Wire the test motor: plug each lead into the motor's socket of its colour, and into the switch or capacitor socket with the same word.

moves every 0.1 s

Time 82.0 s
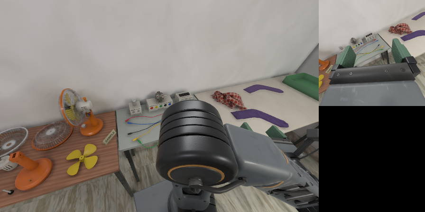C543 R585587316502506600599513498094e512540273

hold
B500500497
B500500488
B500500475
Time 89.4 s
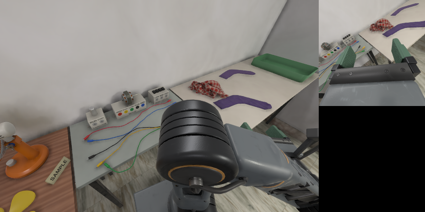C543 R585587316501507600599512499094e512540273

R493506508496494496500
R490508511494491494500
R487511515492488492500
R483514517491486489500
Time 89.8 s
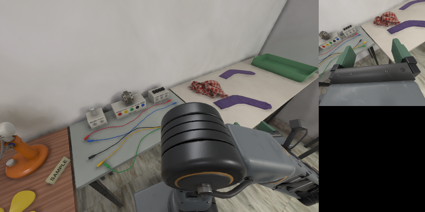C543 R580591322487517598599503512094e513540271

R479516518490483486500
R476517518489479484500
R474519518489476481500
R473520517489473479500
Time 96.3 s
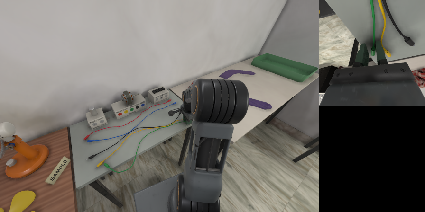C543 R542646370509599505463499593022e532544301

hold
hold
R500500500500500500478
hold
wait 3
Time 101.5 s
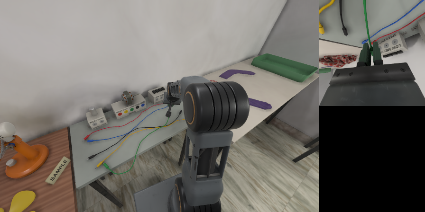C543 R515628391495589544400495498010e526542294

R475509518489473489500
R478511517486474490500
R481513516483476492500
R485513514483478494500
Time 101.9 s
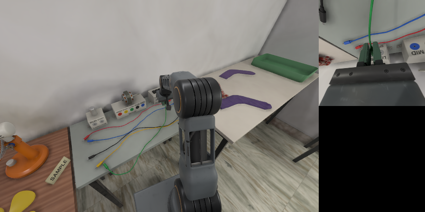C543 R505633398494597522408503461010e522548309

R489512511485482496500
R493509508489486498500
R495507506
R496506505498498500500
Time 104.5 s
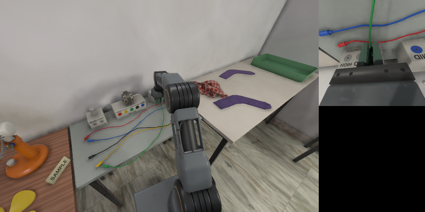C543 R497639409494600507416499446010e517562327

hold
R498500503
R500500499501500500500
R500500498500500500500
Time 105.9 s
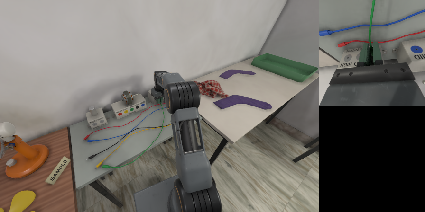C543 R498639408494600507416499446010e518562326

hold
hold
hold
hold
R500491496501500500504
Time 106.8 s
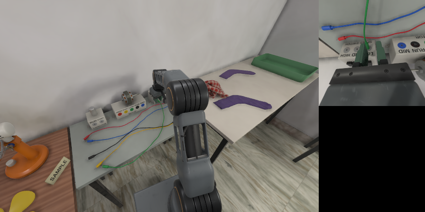C543 R495629400490597521420505440024e519551313

R471479450520486503500
R469488446516486502500
R468494442512486501500
R467499441506486500500
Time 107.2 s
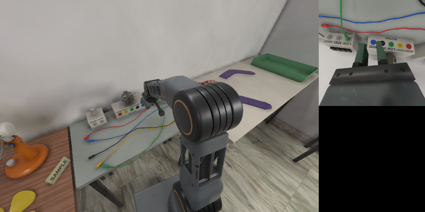C543 R482622378481589542433519429024e522540288

R468500440502486500500
R468501439499485500500
R468501438497485500500
R467501439496485500500
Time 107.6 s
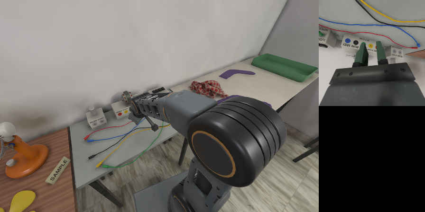C543 R469622352473588538449521416024e527538273

R467502439494484500500
R468504437492484499500
R468506437491484499500
R468510438491484499500
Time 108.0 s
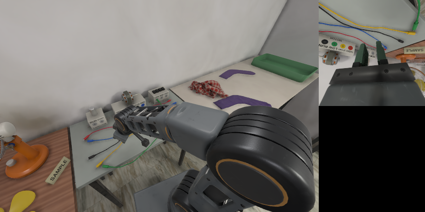C543 R456623326467591524469514406024e532538268

R470514441492484498500
R475515450495487498500
R481513461497490499500
R488510475498494499500
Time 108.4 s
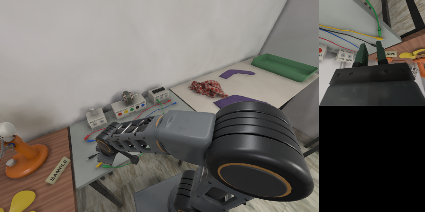C543 R447629306465593512488508401024e530538271

R492506486498497499500
R496503494
hold
hold
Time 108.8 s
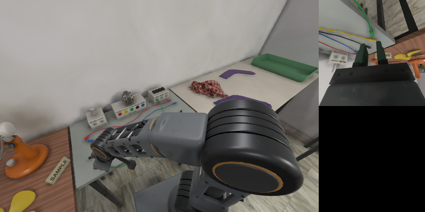C543 R445631302466593509491506401024e528538271

hold
hold
R499503501499500498500
R498508502498500495500
R497515502497500491500
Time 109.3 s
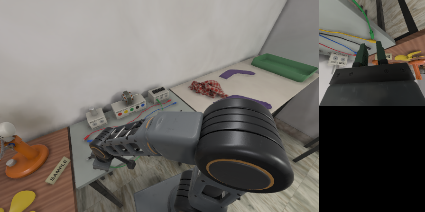C543 R444632302469595508491505401024e526538272

R498521502496500488500
R498522502495500487500
R500520502495500489500
R501517501497500493500
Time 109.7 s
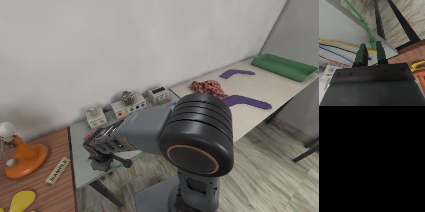C543 R444641303485599501492500400024e514540277

R501514500499500496500
R500512499
R499510500
R500506500
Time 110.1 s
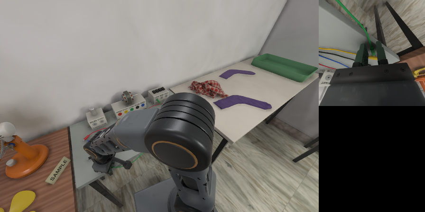C543 R444646303489599501492500400024e509541279

hold
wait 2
R500500500500500500476
hold
hold
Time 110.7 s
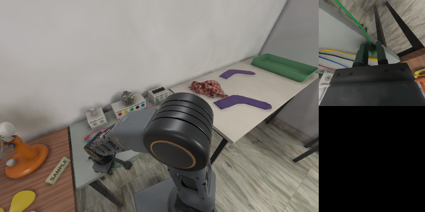C543 R444646303489599501492500400023e509541279

hold
hold
hold
hold
hold
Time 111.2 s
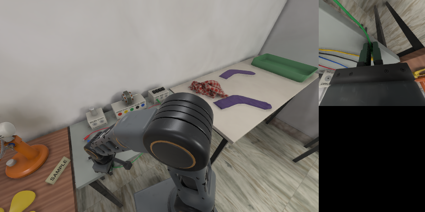C543 R444646303489599501492500400010e509541279

R501491503501501501500
R502480507502503502500
R504470514506507506500
R505465521510511511500
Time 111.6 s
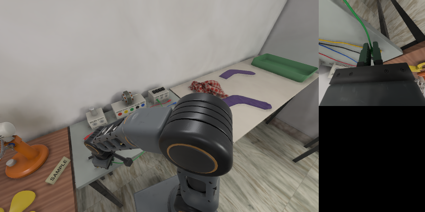C543 R445637307483598507484505401010e515540277

R507467526510512513500
R509474530508512513500
R511482536506512513500
R514488541505513512500
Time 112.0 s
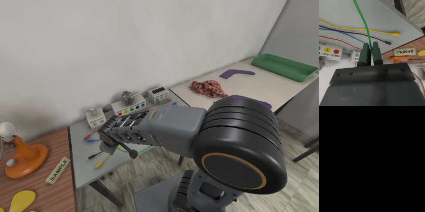C543 R448627321467592522466510407010e527538272

R517495548503515509500
R519500555502517505500
R522502561501519501500
R525503563501520497500
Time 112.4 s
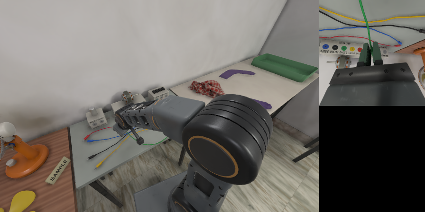C543 R457627344469589532443509419010e525538275

R524504559502521489500
R521506552503521481500
R515508545504520475500
R511511539506518472500
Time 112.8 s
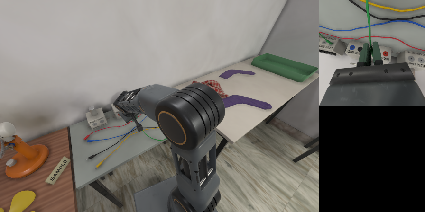C543 R464630364504591540428531438010e514541288

R505513532508517471500
R501513525509515471500
R498511518508512475500
R497509512507509481500
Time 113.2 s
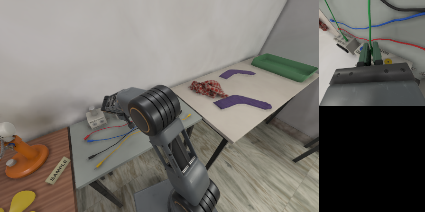C543 R465635374545577545435563457010e497551301

R497508508504505489500
R497507506
R498505504
hold
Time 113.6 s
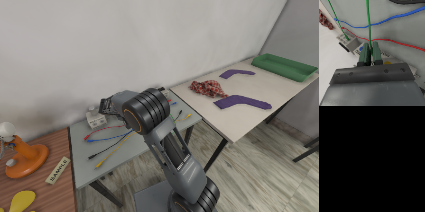C543 R464637376551573545438568460010e492556305

hold
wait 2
R497503502500499500500
R495506505
R494505507
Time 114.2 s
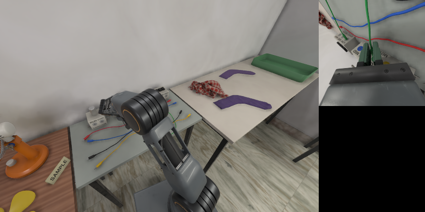C543 R463639378551573546439568460010e491557306

R495502507
R495501507500500501500
R495500508
hold
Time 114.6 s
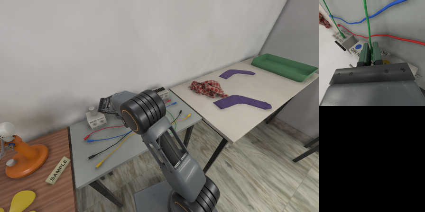C543 R461639380551573545438568460010e489560308

R498500504
hold
hold
R496500507501498501500
R494500511502497501500
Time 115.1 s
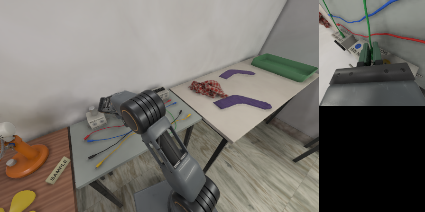C543 R460639381550573545438567459010e489560309

R493501513
R492501515503497502500
R492501515
R492501514
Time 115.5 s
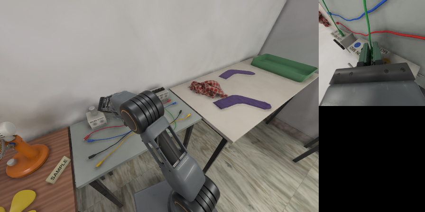C543 R459639383551573546439568460010e488561311

hold
hold
R495501509502497502500
R498500504501498501500
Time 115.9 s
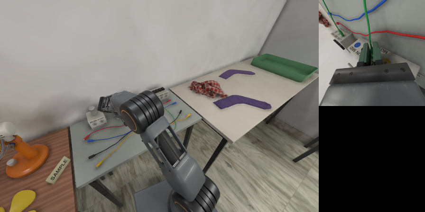C543 R459639383551573545439568459010e488562310

R499500501501499501500
R501500499
R501500499500500500500
hold
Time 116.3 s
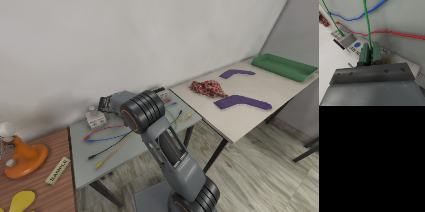C543 R460639382550573546438568459010e489560309

hold
R500500500500500500510
hold
R500500500
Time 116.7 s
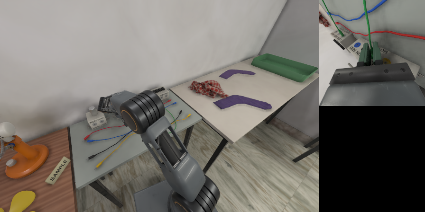C543 R460639382550573546438568460014e489561309

hold
hold
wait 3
R497494495500500500504
R495489490500499501500
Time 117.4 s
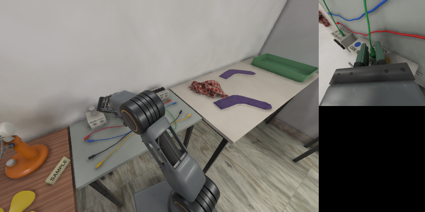C543 R459637381550573546438567459021e489560308

R494488488497496505500
R494491490494492510500
R493490489492487516500
R491487485490482520500
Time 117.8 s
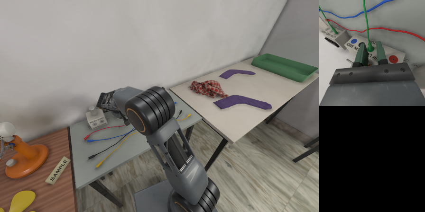C543 R456633376530584544435552445024e495554303

R491483481491478522500
R490482478493475522500
R489482474496473520500
R488484469498471517500
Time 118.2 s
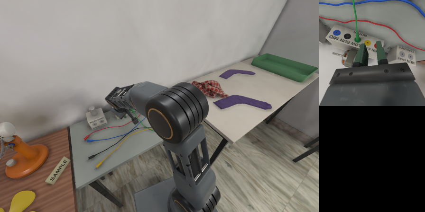C543 R451626366487591540448528419024e509544292

R487488462501469511500
R486491457504468506500
R485495453505467499500
R485498451506467494500
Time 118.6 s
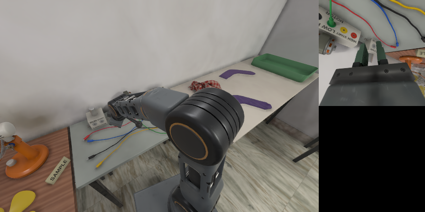C543 R446622347465588533488531406024e518540281

R485502450506468491500
R486504450506468490500
R487507452504468488500
R488509453502468487500
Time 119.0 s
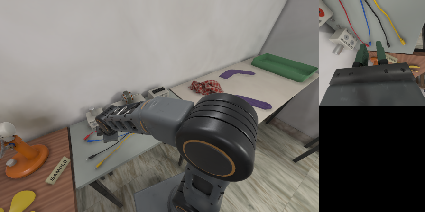C543 R441624327465590524535536414024e522539276

R488512454500468487500
R489514455498469489500
R490514460496472492500
R492512468495477496500
